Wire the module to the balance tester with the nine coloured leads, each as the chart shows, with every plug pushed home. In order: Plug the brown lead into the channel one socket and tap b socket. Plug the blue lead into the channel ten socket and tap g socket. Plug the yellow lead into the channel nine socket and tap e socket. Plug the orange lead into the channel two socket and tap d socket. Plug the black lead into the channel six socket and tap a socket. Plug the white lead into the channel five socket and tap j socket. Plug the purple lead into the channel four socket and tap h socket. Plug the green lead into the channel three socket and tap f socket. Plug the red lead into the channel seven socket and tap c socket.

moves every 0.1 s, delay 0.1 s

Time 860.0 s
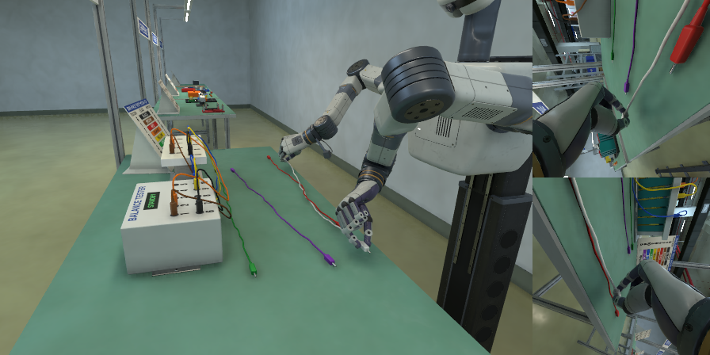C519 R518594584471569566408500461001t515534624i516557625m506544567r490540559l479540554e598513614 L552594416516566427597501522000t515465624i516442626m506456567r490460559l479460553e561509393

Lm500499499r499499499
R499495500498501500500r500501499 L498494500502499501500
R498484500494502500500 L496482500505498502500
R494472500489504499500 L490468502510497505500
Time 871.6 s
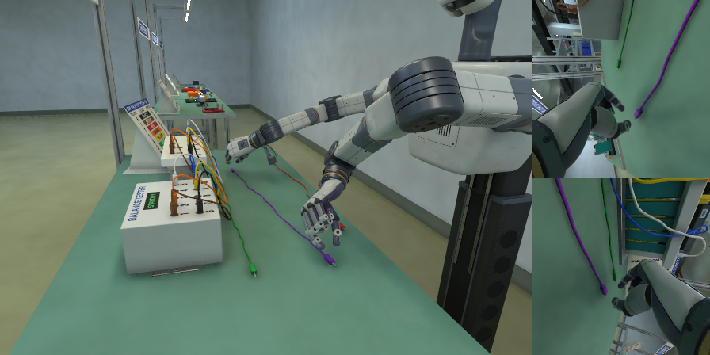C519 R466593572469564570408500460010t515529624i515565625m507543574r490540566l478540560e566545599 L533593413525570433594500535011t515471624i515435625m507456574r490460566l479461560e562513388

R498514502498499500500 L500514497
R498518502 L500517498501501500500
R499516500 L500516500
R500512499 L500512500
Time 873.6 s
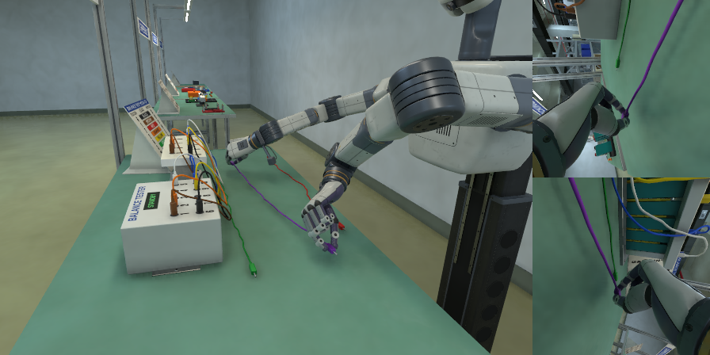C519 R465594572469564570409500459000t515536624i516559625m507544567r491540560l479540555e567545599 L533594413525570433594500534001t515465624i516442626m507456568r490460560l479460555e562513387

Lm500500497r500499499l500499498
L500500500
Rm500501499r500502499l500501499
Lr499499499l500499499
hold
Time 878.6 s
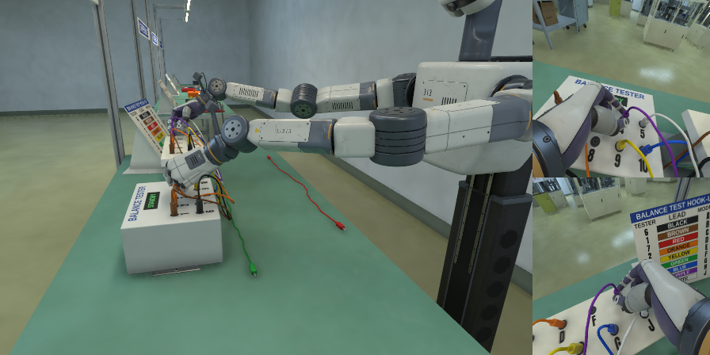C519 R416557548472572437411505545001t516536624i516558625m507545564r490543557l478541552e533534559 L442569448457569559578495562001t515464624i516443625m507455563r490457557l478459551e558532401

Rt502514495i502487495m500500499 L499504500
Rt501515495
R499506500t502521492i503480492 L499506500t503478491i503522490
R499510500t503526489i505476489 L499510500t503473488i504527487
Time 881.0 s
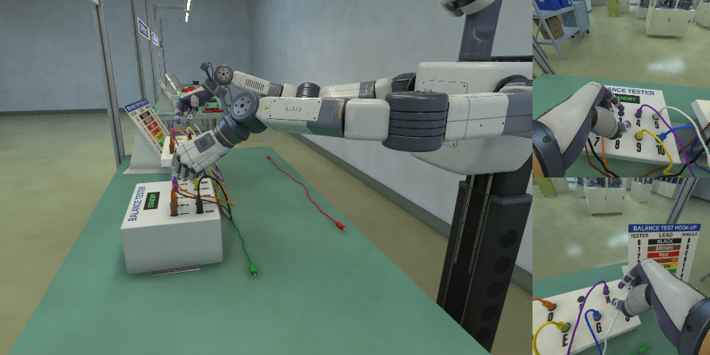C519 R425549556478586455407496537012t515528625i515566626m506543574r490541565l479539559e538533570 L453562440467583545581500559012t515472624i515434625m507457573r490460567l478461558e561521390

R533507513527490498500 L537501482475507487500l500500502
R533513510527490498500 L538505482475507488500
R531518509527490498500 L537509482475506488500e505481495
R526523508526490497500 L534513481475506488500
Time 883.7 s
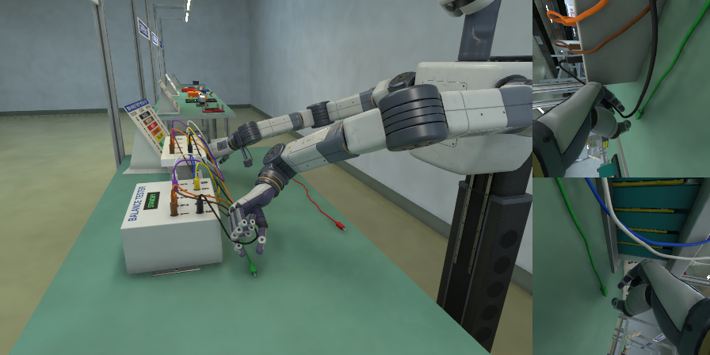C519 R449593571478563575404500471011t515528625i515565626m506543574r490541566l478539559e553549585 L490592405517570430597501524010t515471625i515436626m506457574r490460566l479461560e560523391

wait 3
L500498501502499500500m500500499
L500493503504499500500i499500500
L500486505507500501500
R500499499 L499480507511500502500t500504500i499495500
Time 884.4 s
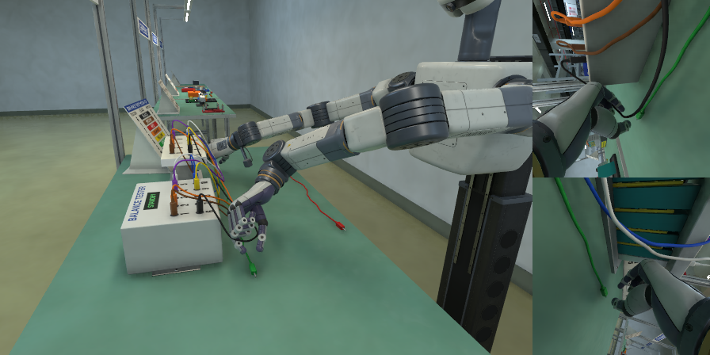C519 R449593571478563575404500471011t515528625i515565626m506543574r490541566l478539559e552549585 L490591406517572433597500525010t515471625i515436625m506457574r490460566l479461560e560522391

L499474509514500503500i499494500
L499470509516500504500t500505500i500493500m500500501
L500468508517500504500t500506500i500493500
L501469506517500504500e513486478
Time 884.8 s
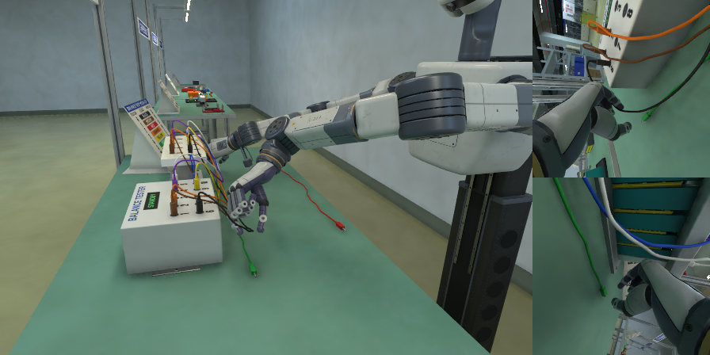C519 R449593571478563574404500471011t515528625i515565626m506543574r490541566l478539559e552549585 L490581410513584448597500524017t515476625i515430625m506457574r490460566l479461560e563517384

L502470505515500503500t500509500i500492500e512484482
L502474504512500503500t500505500i500496500
L501479504507500502500t500511500i500490500
L501485502
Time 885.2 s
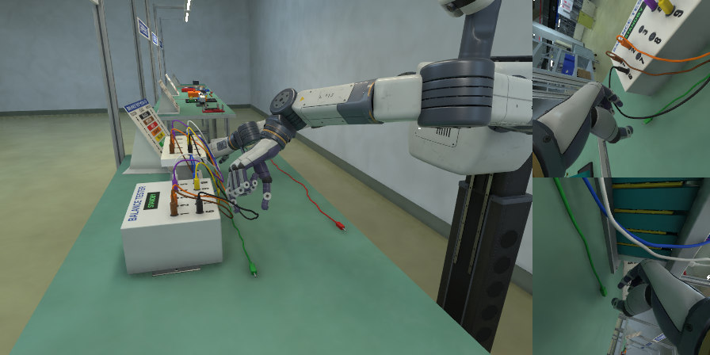C519 R449593571478563575404500471011t515528625i515565626m506543574r490541566l478539559e552549585 L491570413509593465597500524029t515483625i515423625m506457574r490460566l479461560e568512377

L501492501
hold
L500500500
hold
hold
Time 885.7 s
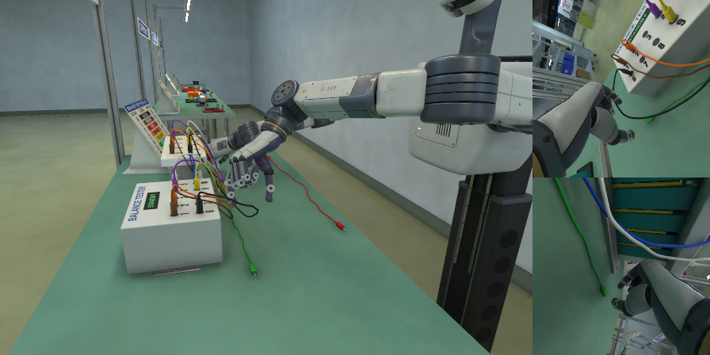C519 R449593571478563575404500471011t515528625i515565626m506543574r490541566l478539559e552549585 L491567413508594466597500524040t515491625i515416625m506457574r490460566l479461560e569510376

L499495504503500500500
L498490507506500501500
L497483510508500502500
L498480511509500502500
L498480510508500502500
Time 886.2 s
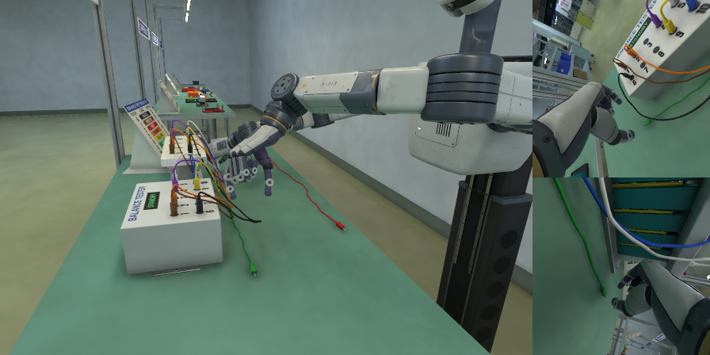C519 R449593571478563575404500471011t515528625i515565626m506543574r490541566l478539559e552549585 L490563416507596473597500524040t515491625i515416625m506457574r490460566l479461560e569509376

L498484507506500501500
L499491504
hold
hold
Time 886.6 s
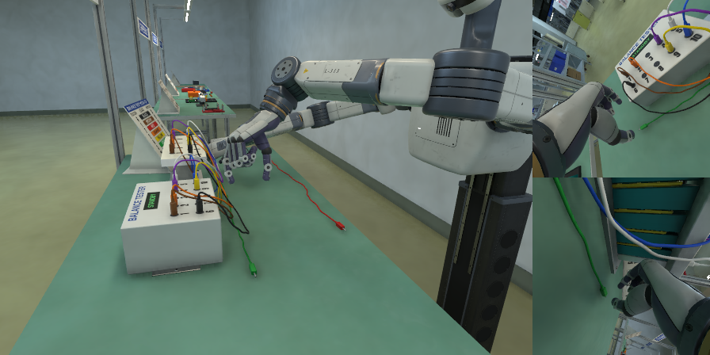C519 R449593571478563575404500471011t515528625i515565626m506543574r490541566l478539559e552549585 L489557419506598481597499524040t515491625i515416625m506457574r490460566l479461560e570508375

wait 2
L503503493497500500500t500496500i500503500
L506506486493500499500t501488499i501511500m500500498r500500498l500500498
L510511478488499497500t500494500i500505500m500499500r500500499l500501500e503495497
R500500500 L513518475484500496500t500491500i500509500m500500501r500501500l500500501
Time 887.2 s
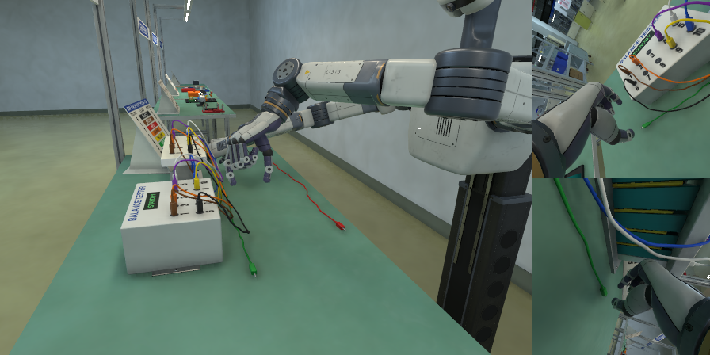C519 R449593571478563575404500471011t515528625i515565626m506543574r490541566l478539559e552549585 L491558416506597476597500524034t515487625i515419625m506457574r490460566l479461559e571508374

L514529472479500495500t500497500m500500501r500500501l500500501
L513539474477500494500t501489498i501512498m500500497r500500498l500499498
L509547481476500494500t500493500i500505500m500500499r500499500l500500499
L504550489477500495500t500497500i500504500m500500501e482518525
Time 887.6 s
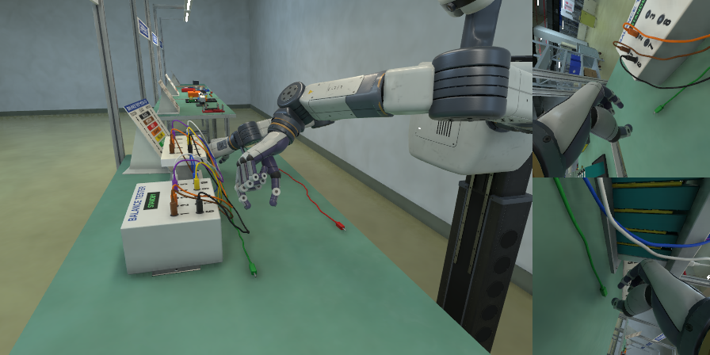C519 R449593571478563575404500471011t515528625i515565626m506543574r490541566l478539559e552549585 L496568405513587452597500525021t515479624i515429625m506456574r490460566l479461559e570509374

L499547497482500496500t499499501i499501501m500500502r500500502l500500501e482521527
L494540503489500498500t500497500i500503500e484523526
L489531506495500499500t500496499i500504499r500501500
L487523507t501485496i502515496m500500497r500500497l501500498
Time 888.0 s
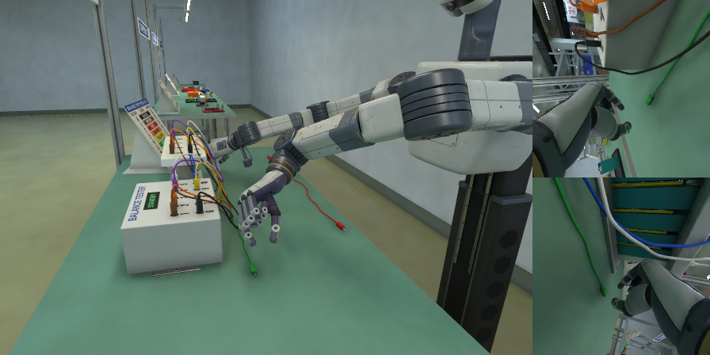C519 R449593571478563575404500471011t515528625i515565626m506543574r490541566l478539559e552549585 L496586402517571432597500525014t515474624i515433625m506457574r490460566l478461559e563517384

L488513506t500496499i500504499m500500499r500500499l501500500
L490508505t501489497i501511497m500500498r500499498l500500499
L494503503t500502501i500498501m500500502r500500501l500500501
L497501502t501493498i501507498m500500499r500500499l500500499
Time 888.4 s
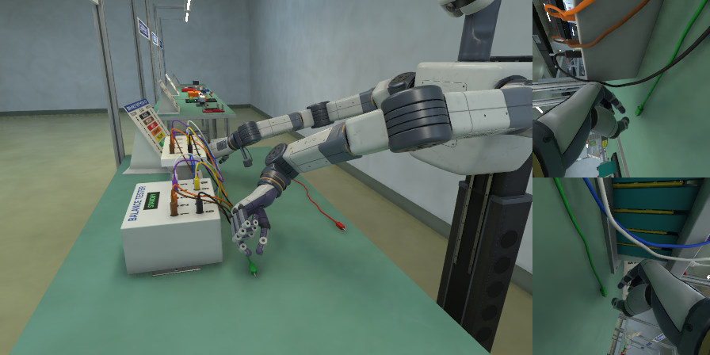C519 R449593571478563575404500471011t515528625i515565626m506543574r490541566l478539559e552549585 L492593404518570431597500525001t516465622i516442623m506457572r490460565l479461559e561523390

L499500501t499509503i499491503m500500502r500500502l500500501
hold
hold
hold
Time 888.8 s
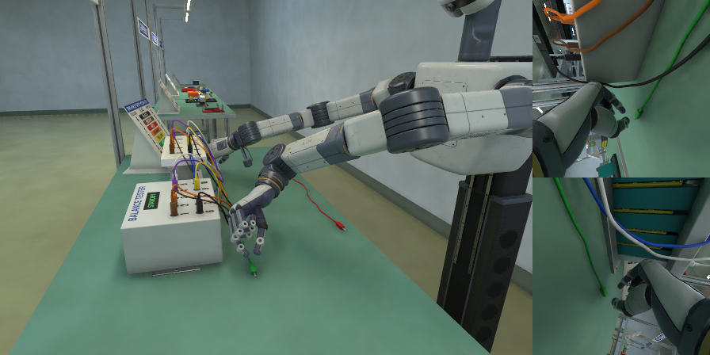C519 R449593571478563575404500471011t515528625i515565626m506543574r490541566l478539559e552549585 L491593405517570431597500525005t515467624i516439625m506457574r490460566l479461559e560524391

R500508503499502500500 L500508500t500504500i499496500
R499515504498503500500 L501515499501501500500t500503500
R499518503 L501519499
R499515501499501500500 L500516499i500499500
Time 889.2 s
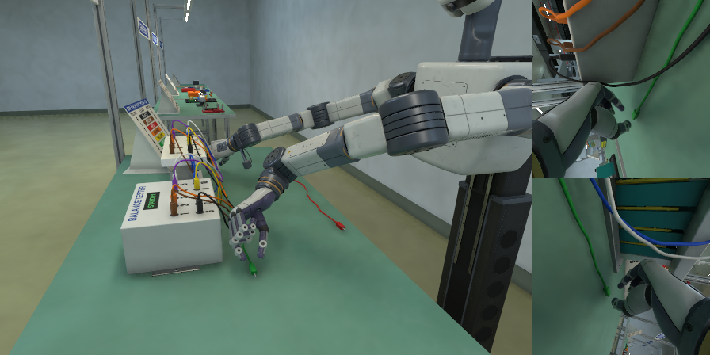C519 R449596572479564574404500473011t515528625i515565626m506543574r490541566l478539559e552551584 L491596405517571431597500524013t515473624i515434625m506456574r490460566l478461559e560525391

R500512501 L500512500
R500508501t500505500i501493500 L500508501t500494500i500505500
R500504500501500500500 L500504500499500500500
R500502499502500500500t500505500i501492500 L500502500498500500500i500505500
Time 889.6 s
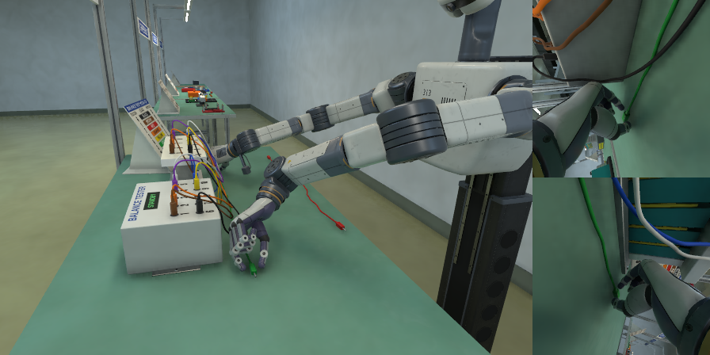C519 R449601572480564574403500474009t515529625i515564626m506543574r490541566l478539559e552553583 L491601404517571431597500524013t515473624i515433625m506456574r490460566l478461559e560529392

Rt500505500i501493500 L500501500t501495500i501505500
Rt500505500i501492499 Lt501495500i501505500
Rt500503499i501494498 Li501506500
Rt501508497i502489496m500500498r500500498l500500499 Lt500495500i500506500
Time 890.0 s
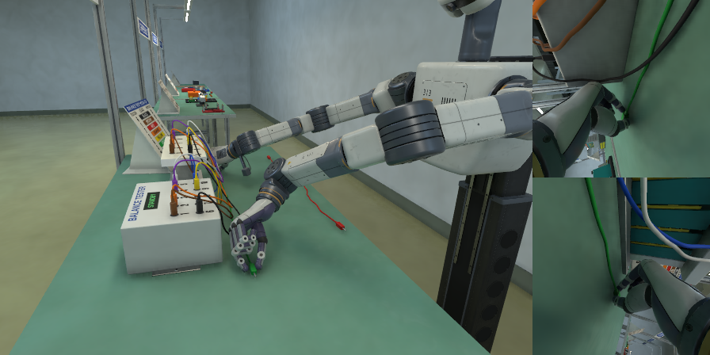C519 R449601572480563575403500474002t515534625i516558627m506543574r490541566l478539559e552553582 L491601404517570430597501524004t515466625i516439626m506457574r490460566l478461559e560529392

R500499500t501509497m500500497r500500497l501500497 L500499500t500500499
R500496500m500500497 L500496500t500493498i501509497m500500499r500500499
R500492500t501507498i501492497m500500497r500500497 L500492500t501486496i502515495m500500497r500500497l501500497
R500490500i500492497m500500497r499500497l501500498 L500490500t501487497i502511496e500490499
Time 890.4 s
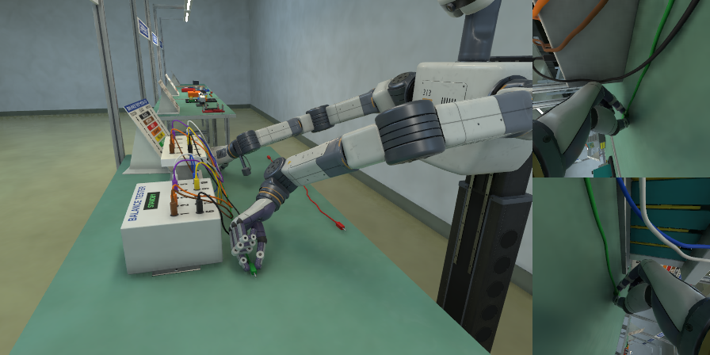C519 R449601572480563575403500474001t515534624i517556626m506543571r491541563l479539557e552553582 L491601405517570430597500524001t515466625i516442626m506457574r490460566l478461559e560529392

R500492500m500500497l500500498 Lt501490497i501509497m500500497r500500497
Rm500500497r500500497l500500498 L500497500m500500497r500500497l500500498
L500500500m500500497l500500498
Rm500500497r500501498l500501498 Lm500500497r500500497l500500498
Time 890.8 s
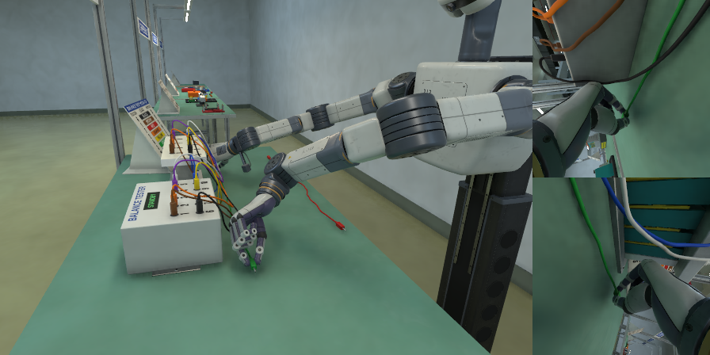C519 R449598572480563575403500474001t515534624i516556626m506544568r490540560l479539555e552552583 L491598405517570430597501524000t515464625i516442626m506456570r490460562l479461556e560526392

Lm500500497r500500497l500499498
hold
Rm500501499r500501499l500501499 Lm500500497r499499498l500499498
R500501501
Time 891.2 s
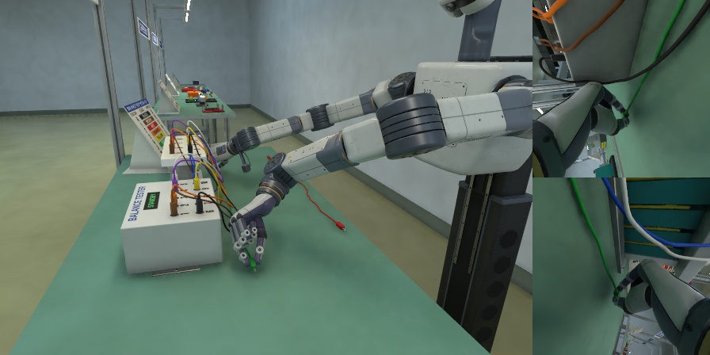C519 R449598572480563575403500474001t515534624i516556626m506544565r490541558l478540553e552552583 L491598404517570430597501524000t515465625i516442626m507456567r491460559l479460554e560526392

hold
Lm500499499r500499499l500499499
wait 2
R512499502e507495510 L512500503
R524499505e515492520 L525499506
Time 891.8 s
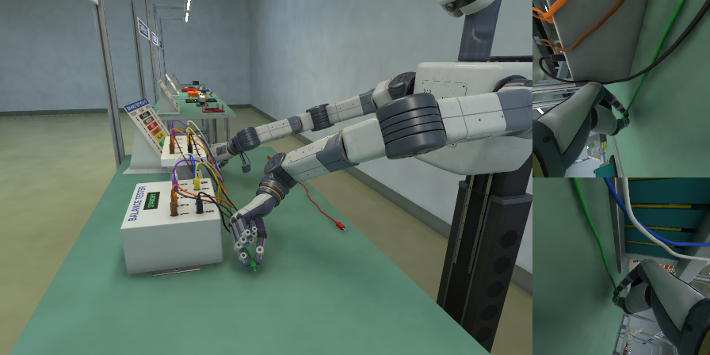C519 R449598572480563575403500474002t515534624i516556626m506545565r490542558l478541552e552552583 L491598404517570430597501524001t515465625i516442626m507455565r490458557l478459552e560526392

R538498510 L541497509
R546494512498501500500t501510497i502491497m500500499r500501499 L550493511502498502500t501488497i502511496r500499500
R550486513491503501500t501511496i502489496l500501499 L552485510507493507500t501487497i502513496m500500499r500499499e511491475
R548475512484506501500t501513496i502488496e522485521 L546474508513488513500t502485496i503514495e515488472
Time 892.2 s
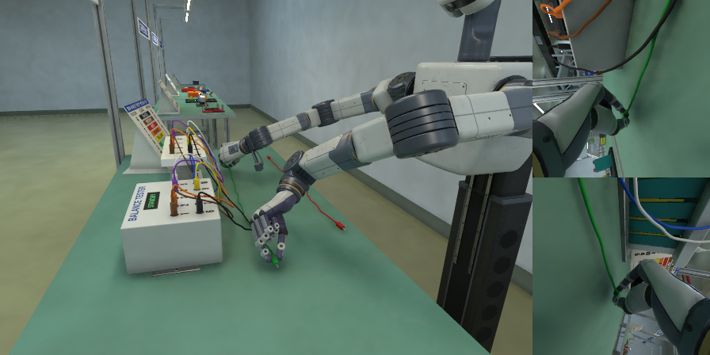C519 R462597575480564575403500474001t515534624i516556626m506545565r490542558l478541552e561548593 L505597408516571431597502524001t515464625i516442626m507455565r490458557l478458552e563524386

R534460509478509501500t501514496i502486495m500500499r499501499e531467529 L531461506516486516500t502484495i503516495l500500499e515485471
R517448503475509502500t502515495i503484494 L514453505517485517500t502483494i503518493m500500499e515484476
R500441497474510502500t502516495 L495451507518485518500t502482494e510485486
R489444488473510501500r500500499 L482453510518485518500e505488494
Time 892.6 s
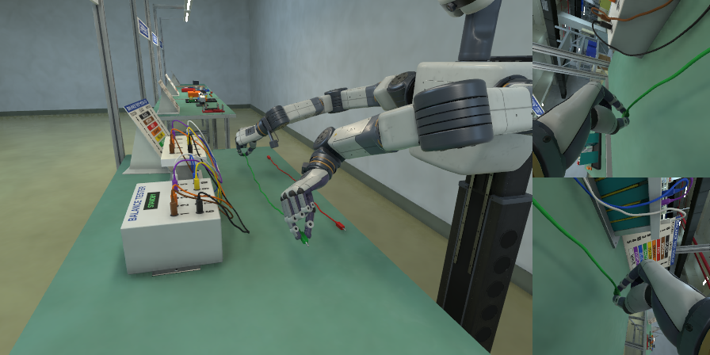C519 R476583578485581557401492485001t515535624i517556626m506545563r490543556l478542551e573536605 L518584412509586449590515542000t514464625i517443626m507455564r490457556l478458551e569519375

R482447483474510501500t502513496i500486495 L472459512517485517500t502484494i502515494r500499499e500492501
R478449481474509502500t502508498i499490497 L468462513517485517500t502489496i502511496m500500499e496494507
R476453478474509502500t502506498i499492497 L465467515517486518500t502491497i502509497m499500500e494496510
R474455477474510502500r500500501 L464469516517486518500t502489497i502511497
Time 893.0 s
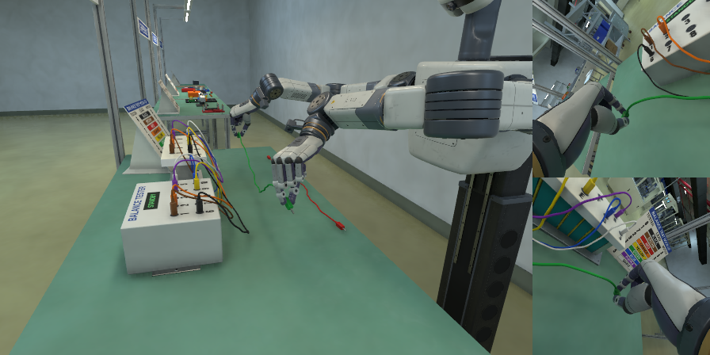C519 R471562571488596525401487503001t515535624i516557626m506545563r490543556l478542551e569533603 L508566417495596472573522564000t514464625i516442626m507455563r490457556l478458551e569515374

R470459475475510502500m500500501 L462472516517486518500t502487496i502512496
R466463474475510502500t502508498 L459475515517486518500t502485496i502514495
R463469473475509502500 L458479514517486519500t502484495i502516494m501500500
R461473473475509502500t501509497 L457481513517486519500t502482494i502517493e489503521
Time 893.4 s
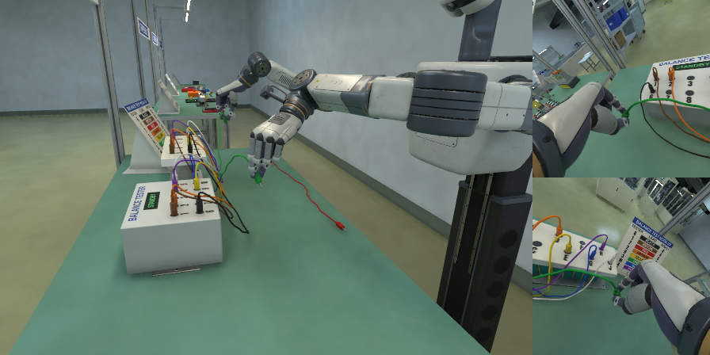C519 R459545559487599491403489521002t515534624i516556626m506545564r490543557l478542551e556534594 L492554424473596493553521582000t514464625i517443626m506455563r490457556l478458551e566515380

R459477472474510503500t501511497i501490497 L456483513518485519500t503482493i503518493e489504523
R457480472474510503500t501512496i502489496m500500499r500500499 L454485513518485519500e488505527
R455485472475510503500t502513496i502487495 L453488513517486519500
R453489471477509502500t502514495i503485494 L452490512516487518500
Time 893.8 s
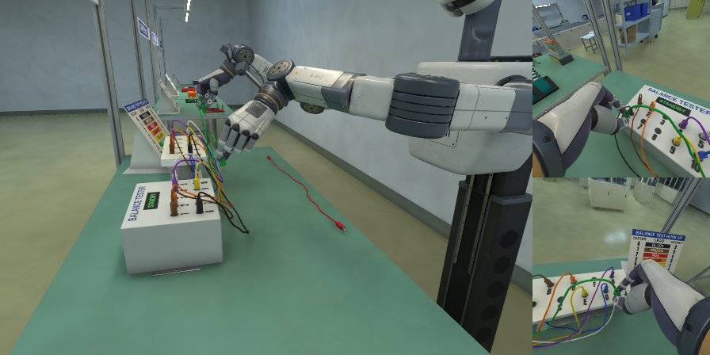C519 R442535547482589458407498536001t515534624i516557626m506545564r490543557l478542551e544533580 L473547430449586507530509595000t514464625i518443626m507455563r490457556l478458551e561517390

R453497471483507502500t502516495i503484494 L449493513514488515500
R456504473491504502500 L449500513511491512500
R470520482497502501500 L461516510506495507500t505483494
R485534492 L476531506
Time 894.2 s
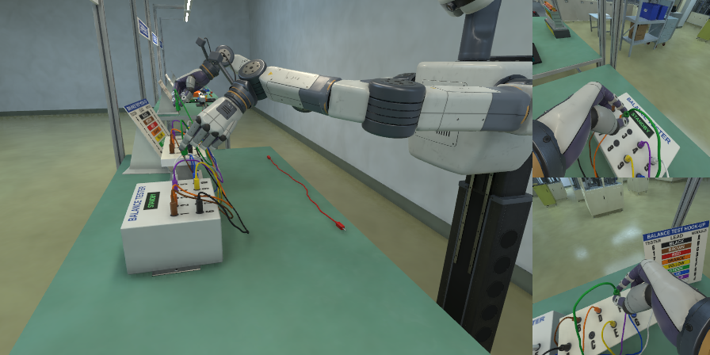C519 R423532534476576439410507544001t515535624i517556626m506545563r490543556l478542551e534528561 L452544435431571513513494599000t514463624i519443626m507455563r490457556l478458551e556520408

R496540499 L490538503e499516514
R499535501t502510497i501488496 L497536503
R500528501500501501500t502506498i501492497e504516507 L500531500t505485495i500516494
R500522500e504511506 L500525500t505490497i499511496
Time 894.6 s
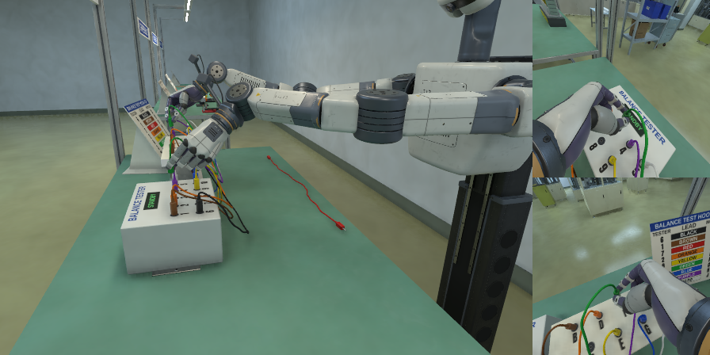C519 R420546532475575439411507544001t515535624i517556626m506545563r490543556l478542551e533533558 L445557437429569513511493599000t514463624i519443626m507455563r490457556l478458551e555526416

R501516500t500507498i501490497m500500501r500500501 L500517500500500501500t505491498i499509497
R501511501i501491497 L500512501m500500501r500501501l501500501
R500507501 L500507501t502490498
L500504500t501490497
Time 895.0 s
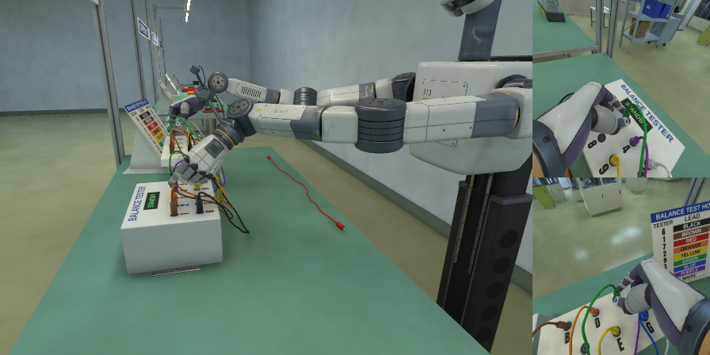C519 R420553532474575439411506545002t515534624i516556626m506545564r490543556l478542551e534537560 L445565437429569513512493599001t517465625i516442626m507455563r490457556l478458551e555530417

hold
hold
hold
hold
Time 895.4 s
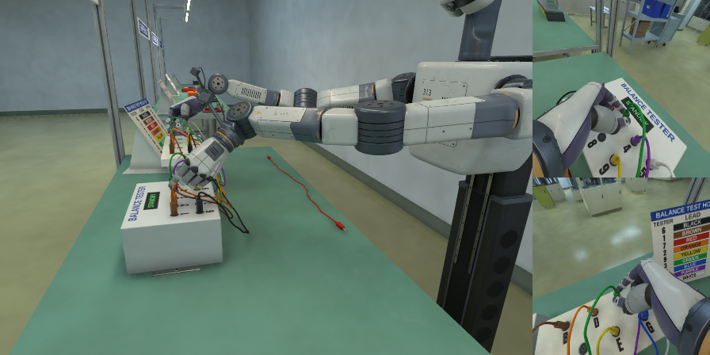C519 R420554532474575439411506545002t514533624i516556626m506545564r490543557l478542551e534537560 L445566437429569513512493599001t517464625i516442626m507455564r490457557l479459552e555530417

R499503502499500500500 L500501501497500499500
R498505503 L500503502493500499500t500490497
R499505502499500500500 L501504503491500499500
L501504502492500499500
R500502501 L501503501495500499500
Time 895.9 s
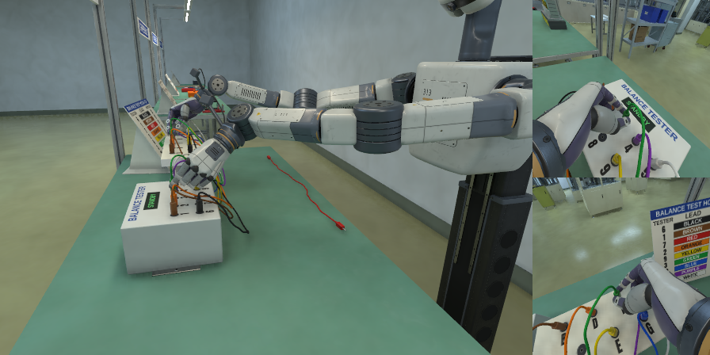C519 R419555532474574438411506545002t514533624i516556626m506545564r490543557l478542551e534538560 L445567437429570508512500599001t516464625i516442626m507455564r490457557l479459552e555531420

R500503500 L500503500
R500505500 L500504500
R499506500 L499506500
R499507501 L499507501
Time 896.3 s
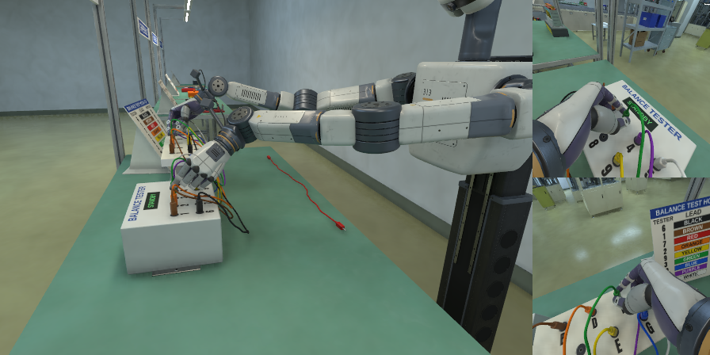C519 R419556532474574438411506545002t514533624i516556626m506545564r490543557l478542551e534538560 L446568437430571505512505599001t516464625i516442626m507455564r490457557l479459552e555531421

R500508501t501510498i501490497 L500508500
R499508501t502512497i502488496m500500499 Lt499489497i501512496
Rt501513496i502487495r500500499 Lt499487496i501513495
R498506500t502515495i503485494 Lt499486495i502515494m500500499
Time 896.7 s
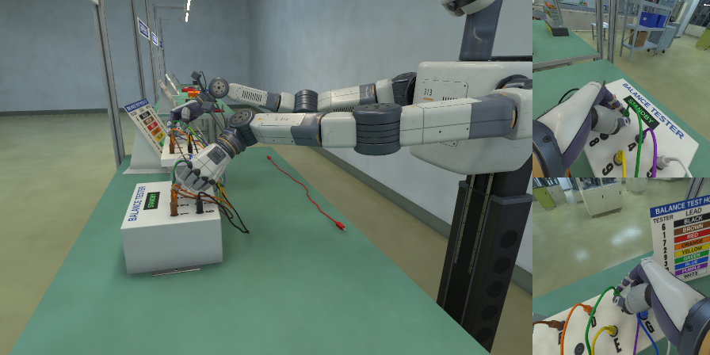C519 R420557532474574438411506545002t515533625i516555626m506545564r490543557l478542551e535539560 L446570437430571505512505599001t517464625i516442626m507455564r490457557l479459552e555532422

Rt502517495i503484494 Lt500484494i503516494r499499499l500500499
Rt502518494i503483493 Lt500482494i503517494
R499504500499500500500 Li503518493
R498505500501500499500t503524491i503476489 L498504501t501475490i504525489
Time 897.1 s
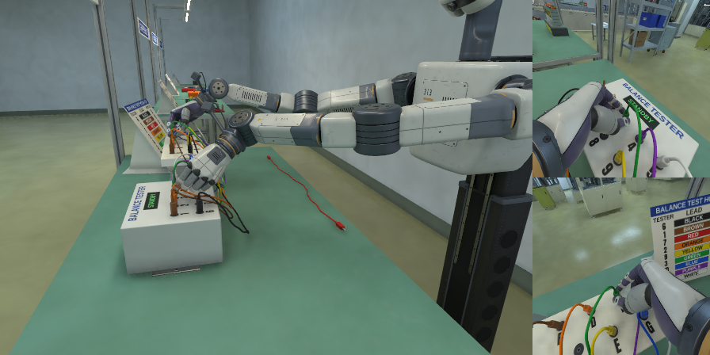C519 R420557532474574438411506545001t515534624i517555626m506545563r490543556l478542551e535539560 L446570437430571505512505599000t516464625i516443626m507455563r490457556l478458551e555532422

R498507500504499497500t504529488i505472486 L498506501t502471487i506529486
R498507499508499495500 L498508500t502470487i506530485
R497507498512499493500i505472486 L499508500i505529485
R497507497515499491500 L498508500
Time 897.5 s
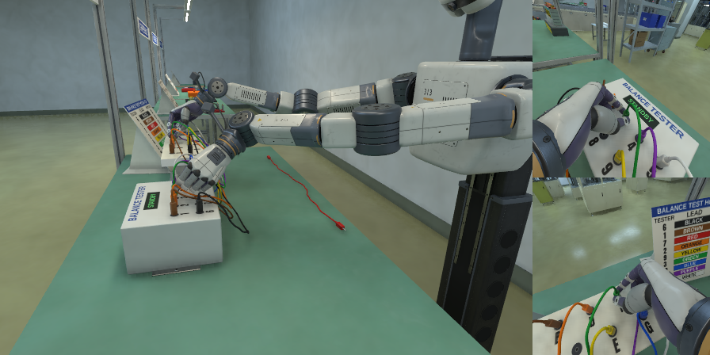C519 R420557532476578442411505545000t514534624i517554626m506544563r490543556l478542551e534537558 L446570437430571505512505599000t516463625i516443626m507455563r490457556l478459551e555533422

R496508497516499490500 L498509500
R497511498514499492500 L498511500
R498514499 L498514500
R499517501 L498517501
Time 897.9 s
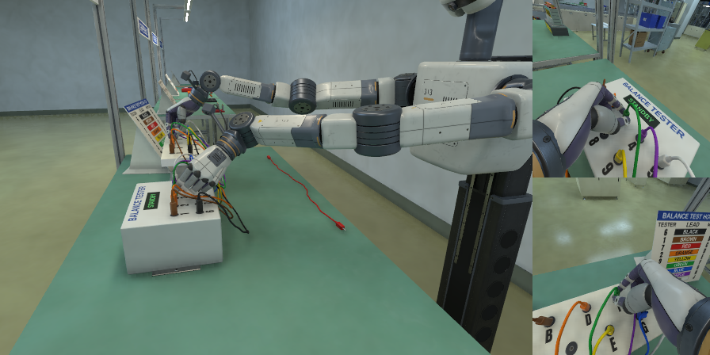C519 R419558532485590458411506544000t515534624i517554626m506545563r490543556l478542551e530528548 L446571437429570505512505599000t517463625i516443626m507455563r490457556l478459551e555533422

R498519501 L497518501
R498518501 L498517501
R498519500 L497518501
L497518501
